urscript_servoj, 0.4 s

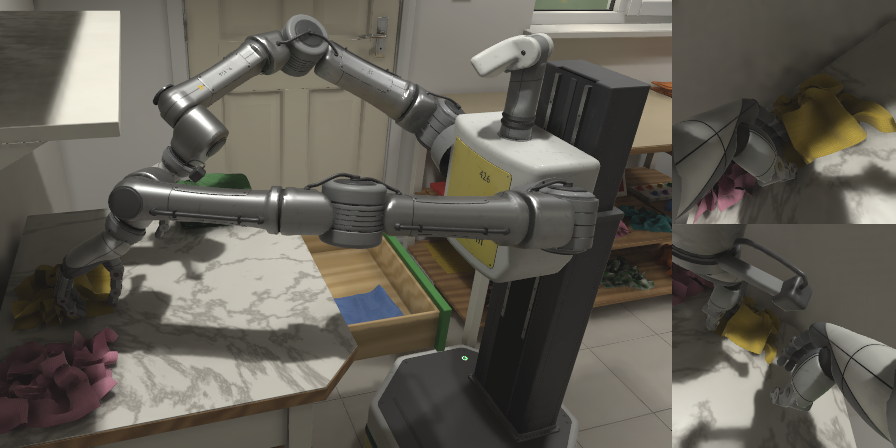R joints 117 40 -119 68 -84 49 -117, 790 -102 870, 7 -1 -100, 98 -17 7, 36, tips 14 24 134, 25 77 135, 7 77 135, -11 77 132. L joints 98 19 -90 21 -89 58 -151, 883 37 823, 0 0 -100, -100 -5 0, 34, tips 14 -26 134, 25 -76 135, 6 -76 135, -11 -76 131. Torso joints 478. Base. Camera 779 946 1457, -30 -82 -49, -95 32 5
servoj([2.0425, 0.6910, -2.0708, 1.1820, -1.4643, 0.8567, -2.0355]) # right
rq_move(166) # right
set_thumb([0.014, 0.024, 0.134]) # right
set_index([0.025, 0.077, 0.135]) # right
set_middle([0.007, 0.077, 0.135]) # right
set_ring([-0.011, 0.077, 0.132]) # right
servoj([1.7069, 0.3280, -1.5682, 0.3723, -1.5463, 1.0086, -2.6345]) # left
rq_move(173) # left
set_thumb([0.014, -0.026, 0.134]) # left
set_index([0.025, -0.076, 0.135]) # left
set_middle([0.006, -0.076, 0.135]) # left
set_ring([-0.011, -0.076, 0.131]) # left
set_torso([0.478])
set_base([0.000, 0.000, 0.0000])

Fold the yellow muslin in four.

rq_move(165) # right
set_thumb([0.015, 0.025, 0.134]) # right
set_index([0.025, 0.077, 0.136]) # right
servoj([1.7053, 0.3359, -1.5715, 0.3884, -1.5501, 1.0052, -2.6244]) # left
rq_move(172) # left
set_thumb([0.014, -0.025, 0.134]) # left
set_index([0.025, -0.076, 0.136]) # left
